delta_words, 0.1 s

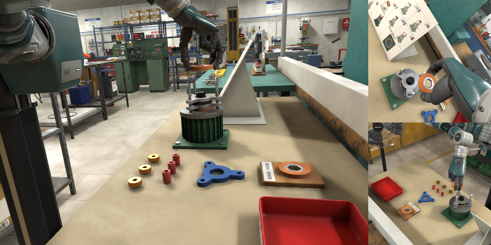R 38 49 687, -1 100 0, 92 1 38, 52, tips 15 13 124, 24 79 125, 6 81 125, -10 42 56, -22 42 51. Base. Camera 264, -2 28 96, 100 7 0

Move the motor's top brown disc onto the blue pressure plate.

R right 3 down 2 near 53 tipaway 0 close 15t501524496i499489499m500488498r500499501l500500500 B500500500
